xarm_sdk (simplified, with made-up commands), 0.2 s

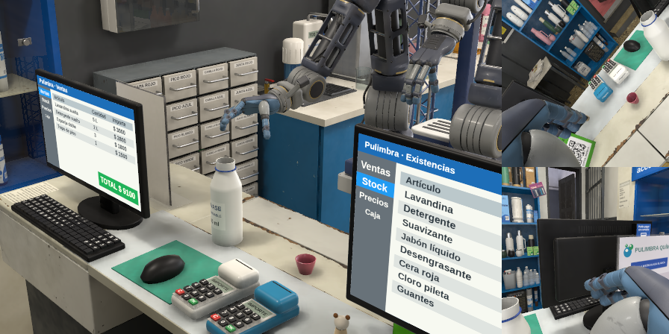R 682 -182 214, 73 40 -55, 62 -74 28, 81, tips 13 -10 103, 18 89 104, 3 90 105, -11 90 102. L 525 166 335, 0 0 -100, -100 0 0, 81, tips 13 10 103, 18 -89 104, 3 -89 105, -11 -90 102. Camera 1671 894 697, -63 -68 -37, -73 68 -1
right.set_servo_cartesian([681.7, -182.0, 214.1, 153.5, -52.0, 61.4])
right.set_gripper_position(850)
right.move_thumb(12.5, -10.4, 103.3)
right.move_index(17.8, 89.0, 104.3)
right.move_middle(3.3, 89.6, 105.3)
right.move_ring(-10.5, 89.9, 102.2)
left.set_servo_cartesian([525.4, 166.2, 334.6, 179.9, 0.0, -90.0])
left.set_gripper_position(850)
left.move_thumb(12.6, 10.3, 103.3)
left.move_index(17.8, -89.0, 104.3)
left.move_middle(3.4, -89.5, 105.3)
left.move_ring(-10.6, -90.1, 102.1)

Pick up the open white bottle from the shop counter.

right.set_servo_cartesian([704.6, -173.2, 196.5, 154.1, -65.0, 60.8])
left.set_servo_cartesian([525.4, 166.2, 334.5, 179.9, 0.0, -90.0])
